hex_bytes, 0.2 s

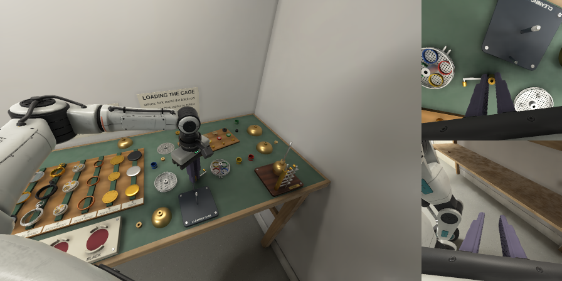R 212 659 19, -78 46 44, 49 0 87, 30. L -63 480 357, 0 100 0, -66 0 -75, 14. Base. Camera 1361, 0 64 77, 100 0 0

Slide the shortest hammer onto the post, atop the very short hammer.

800800800800800800C43801800763800800800FFF800800800
